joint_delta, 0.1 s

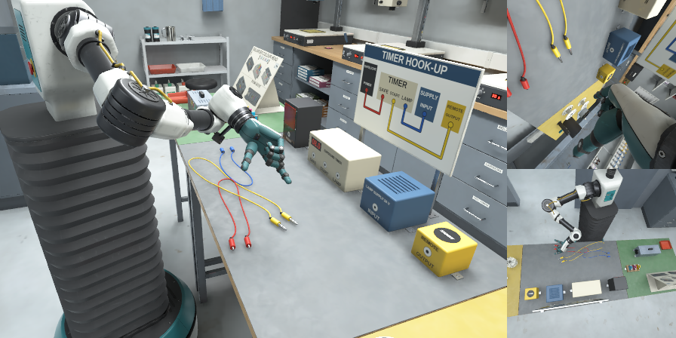R joints -31 74 125 8 -103 22, 259 -570 182, -50 -80 -34, 84 -35 -41, 72, tips 15 -12 123, 15 105 124, 6 44 75, -10 40 67, -21 39 60. Torso joints 415. Base. Camera -202 -1123 567, 54 71 -46, 80 -60 1

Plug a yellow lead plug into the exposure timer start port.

R517446483463505647501t500500500i501500500m500501501r500500500l500500501 B500500500
